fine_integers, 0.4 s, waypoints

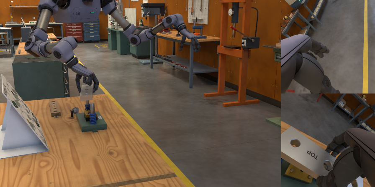R 508 -438 184, 1 -1 -100, 72 70 0, 50, tips 15 14 124, 23 79 125, 5 79 125, -12 43 56, -28 40 51. L 592 425 292, 0 0 -100, -100 0 0, 96, tips 15 12 123, 26 -105 124, 5 -106 125, -16 -106 122, -40 -102 103. Base. Camera 1683 -1579 571, -58 78 -25, 80 59 -1
50768,-43782,18359,12215,28822,-21,4992,1482,1448,12445,2343,7940,12535,500,7941,12547,-1180,4313,5590,-2776,4024,5114,59202,42492,29244,22212,-22215,-10,9600,1504,1199,12308,2592,-10545,12443,500,-10621,12529,-1612,-10634,12168,-3973,-10203,10318,0,0,0

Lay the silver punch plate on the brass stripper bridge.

50052,-41551,17387,9864,29596,-32,3502,1758,4790,11536,2251,6125,12224,500,6229,12093,-1171,4322,5593,-2757,4034,5116,59264,42478,29282,22218,-22224,0,9600,1500,1195,12309,2592,-10541,12444,500,-10617,12531,-1612,-10633,12168,-3972,-10201,10319,16,-13,0
